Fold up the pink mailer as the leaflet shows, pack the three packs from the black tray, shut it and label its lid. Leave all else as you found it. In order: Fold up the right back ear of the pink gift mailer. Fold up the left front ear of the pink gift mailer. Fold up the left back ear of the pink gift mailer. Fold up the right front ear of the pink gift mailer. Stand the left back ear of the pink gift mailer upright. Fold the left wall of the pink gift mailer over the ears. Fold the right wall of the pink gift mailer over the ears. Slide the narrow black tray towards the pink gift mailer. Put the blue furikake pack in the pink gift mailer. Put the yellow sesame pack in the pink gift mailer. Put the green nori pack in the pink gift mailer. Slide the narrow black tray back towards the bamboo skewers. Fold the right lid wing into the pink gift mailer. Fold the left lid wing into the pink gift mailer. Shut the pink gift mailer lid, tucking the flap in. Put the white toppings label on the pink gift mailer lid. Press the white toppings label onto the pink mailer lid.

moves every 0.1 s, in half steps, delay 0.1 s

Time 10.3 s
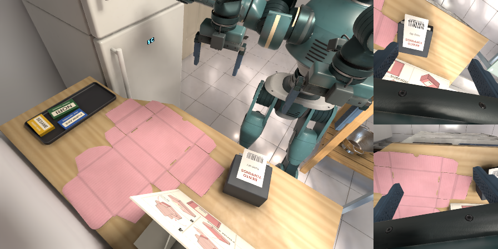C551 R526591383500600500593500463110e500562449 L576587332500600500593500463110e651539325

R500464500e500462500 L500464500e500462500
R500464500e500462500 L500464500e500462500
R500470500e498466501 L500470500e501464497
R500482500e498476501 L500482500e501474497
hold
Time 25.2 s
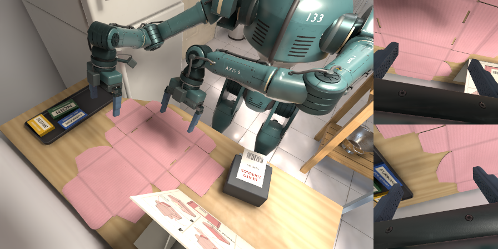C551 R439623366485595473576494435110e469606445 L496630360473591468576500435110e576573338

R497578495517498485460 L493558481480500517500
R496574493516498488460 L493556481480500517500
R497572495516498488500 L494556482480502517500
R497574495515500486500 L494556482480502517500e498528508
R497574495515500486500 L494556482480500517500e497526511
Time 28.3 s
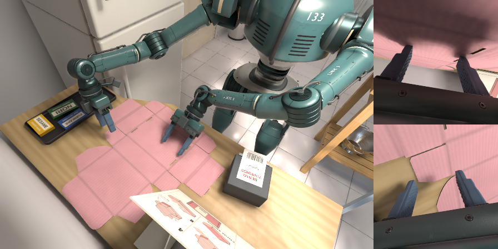C551 R436649363524591465568459440060e473611438 L493657351450565443575499434070e575590342

R520510479480504486500
R530500468482504485486
R531498466488502488500
R527502468493500492479
R515510470
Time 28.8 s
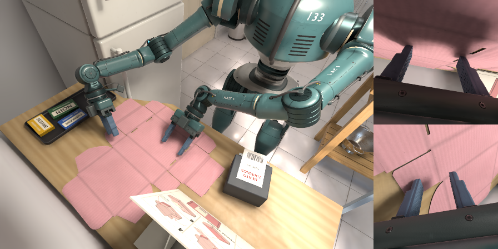C551 R442651358533579448560440447042e476617440 L493657351450565443575499434070e575590342

R503520473500500500483
R493522481
R491520489
R491512493
hold
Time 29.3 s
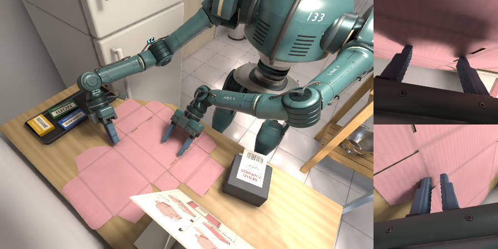C551 R444654353534578447559438448015e478617435 L493657351450565443575499434070e575590342

hold
hold
R487492505515498510540
R479476515530496519540
R475482529541494527540
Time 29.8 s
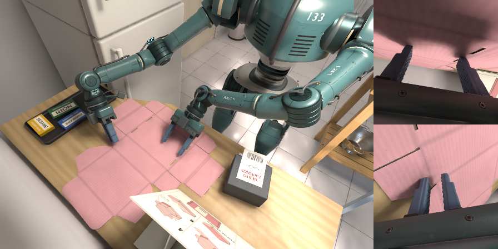C551 R442652354531583454563446445023e477615434 L493657351450565443575499434070e576590342

R476500538548492530532
R472518535546494531500
R471530529542494529500
R484536516525496515500
R493534504
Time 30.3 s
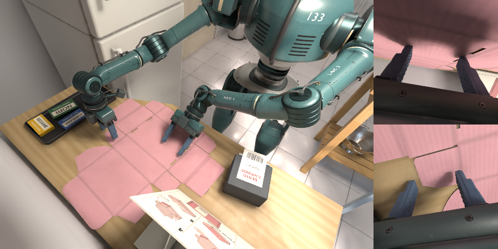C551 R436655362508599492575489435060e474609430 L493657351450565443575499434070e575590342

R497526499
hold
hold
hold
R505508492498500497500
R512506488497500495500
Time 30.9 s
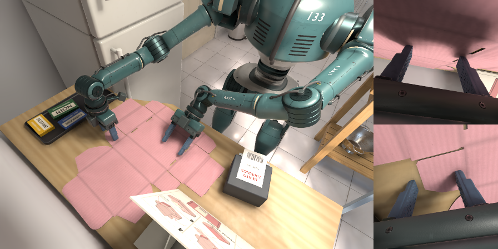C551 R436658363506600493575491435060e474609429 L493657351450565443575499434070e575590342

R517506485
R516504484
R509502488
R506500490
R506492490498498497500
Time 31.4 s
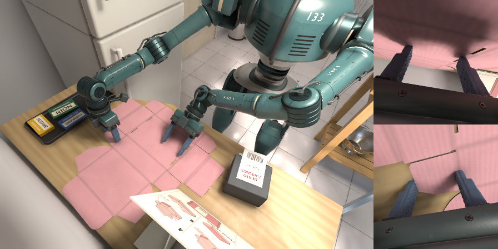C551 R438658361507599492575490435061e475610429 L493657352450565443575499434070e575590342

R506486490
R506478490495500496500
R509472488493500492500
R511468484492500491500
R516468479491500489500
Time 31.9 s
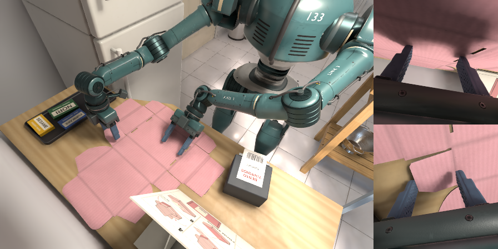C551 R439652361509599491575487435061e474609429 L493657351450565443575499434070e575590342

R519470477490498487500
R521472476490498487500
R514486480
R506500487
hold
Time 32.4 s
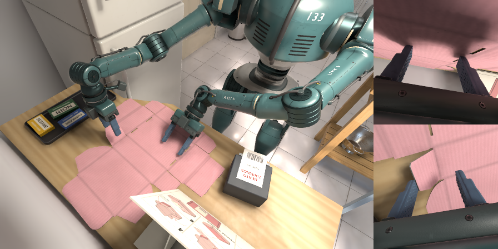C551 R443644358516598485574478436061e473607428 L493657351450565443575499434070e576590342

hold
R481504511486500492500
R464508526473502486500
R460530531467506483500
R471550522465506484500
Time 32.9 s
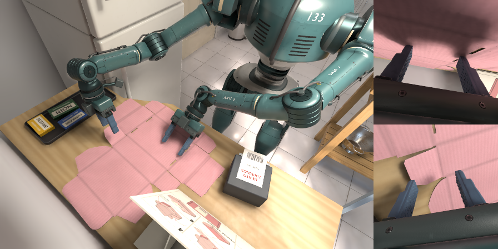C551 R439644361520595476572469439060e472608433 L493657351450565443575499434070e576590342

R490546506470506485500e506526538
R506528490476506486495
R519510477479504484500
R530500468481502483486
R532498467488502488500
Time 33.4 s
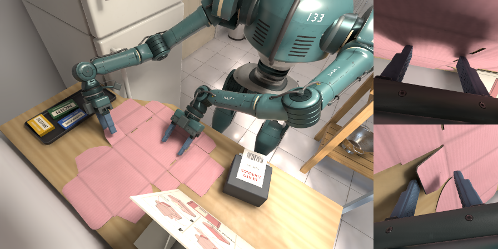C551 R438651362532581450563443447055e475615441 L493657351450565443575499434070e575591342

R530502468494500494480
R516510472
R503520473499500498483
R496522477
R495518484496496500500
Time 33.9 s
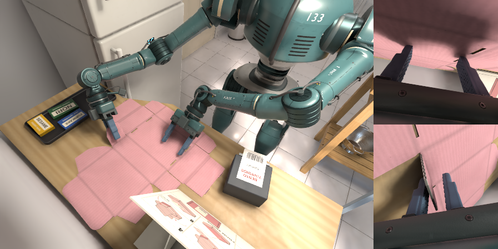C551 R444652355536576445559436450018e477617438 L493657351450565443575499434070e575591342

R501500490472480507500
R511480498446464515496
R516472504437452519500
R523474507440442521496
R528478512444436526500
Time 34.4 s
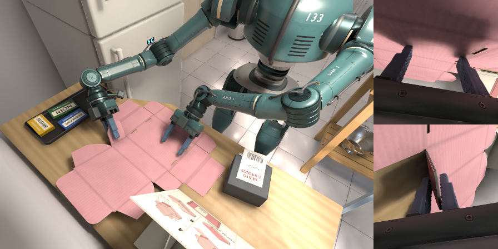C551 R444650355542560432573434486015e479620440 L493657352450565443575499434070e575591342

R531480514447436529494
R531486514451436531500
R528490516451434536500
R528494516451436538500
R529498518450438541504
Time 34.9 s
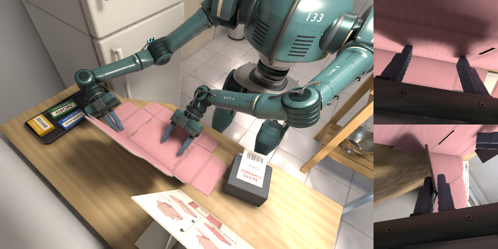C551 R448646360562545436578470554008e477616437 L493657351450565443575499434070e575591342

R531502521452442544500
R530506524452446549505
R527512526455450554500
R525520527456454559503
R522528526457458560500
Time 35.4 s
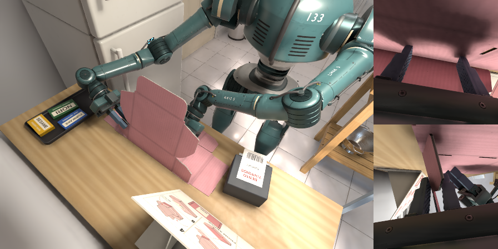C551 R455646366568551447542533585018e477618441 L493657351449565443575501434070e576591342

R519532524462464557500
R510522513476478538500
hold
hold
hold
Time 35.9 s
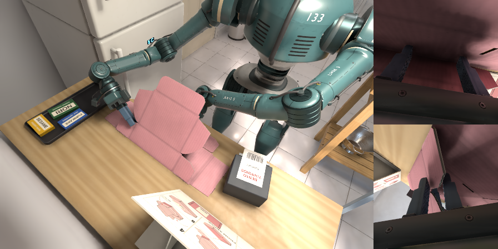C551 R458649370556561445503565576022e481623453 L493657351450565442575500434070e576591342

hold
hold
hold
R498500478525506471494
R494488455546516445490
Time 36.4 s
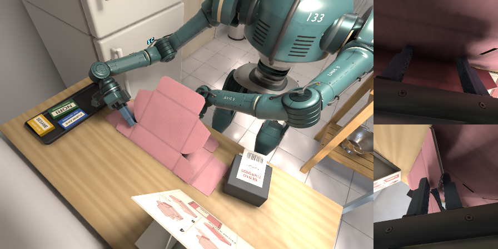C551 R458650370556561444503566575022e481624453 L493657351450564442575500434070e576591342

R484484449557530439500
R473486462562544443504
R472494480560562453500
R475504489556574465505
R481508495551578480500
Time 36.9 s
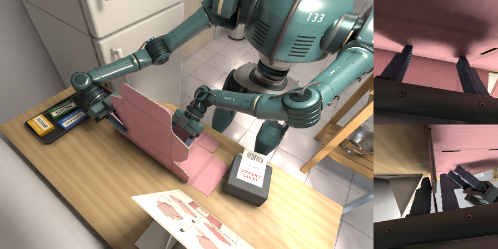C551 R454646361569552450553510584016e476614433 L493657351450565443575499434070e575591342

R490506499544576493500
R499504498541578499500
R501504495542582505500
R504502491543584510500
R506500487545584513500
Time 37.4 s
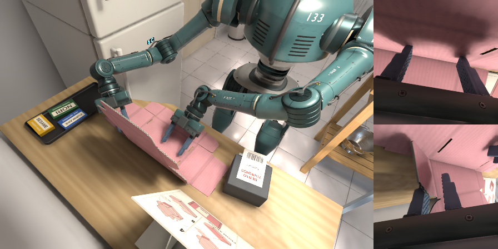C551 R452647361530572437595478521020e482624452 L493657351450565443575499434070e575591342

R509500483545584513500 L511528498509496495500
R506502483543586514500 L518508492508488493500
R504492491538576513520 L532488491515484489490
R501470506520542507500 L552468497531490482500e533468453
R511454523509512499500 L572458509543498475500e550456436
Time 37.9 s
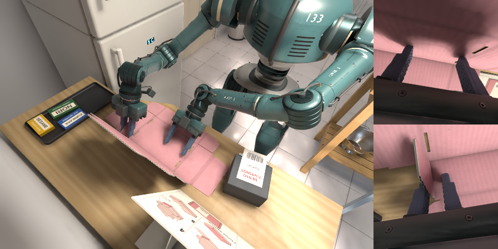C551 R454646358482593468582496443024e483625442 L497657350456569442579499439064e577590340

R538458540511500491500e486484508 L581468515547502473500
R562480538519498484530e481478511 L585482518547502473500
R577516517521496481500e480478502 L587494518547502473500
R581550499521496481500e486482492 L588504520548504472500
R574574484521496481500e491484480 L585518522548504472500
